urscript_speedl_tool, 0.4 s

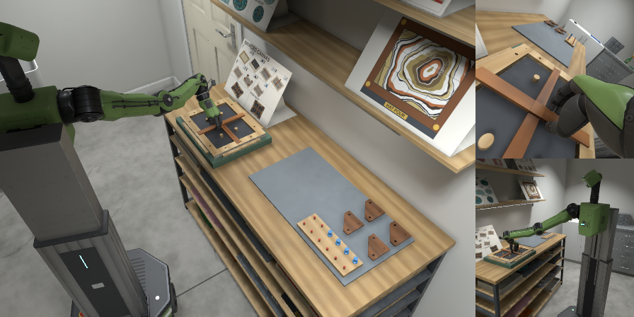R -177 1226 1503, 2 100 -1, 52 -2 -86, 19, tips 15 29 124, 24 63 125, 6 63 125, -10 43 56. Base. Camera 1294, -4 70 72, 100 6 0

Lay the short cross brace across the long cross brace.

speedl(in_tool([0.002, 0.000, 0.005, 0.00, 0.00, 0.00]), a=5)
rq_move(244)
set_thumb([0.000, 0.000, 0.000])
set_index([0.000, 0.000, 0.000])
set_middle([0.000, 0.000, 0.000])
set_ring([0.000, 0.000, 0.000])
set_base([0.000, 0.000, 0.000])
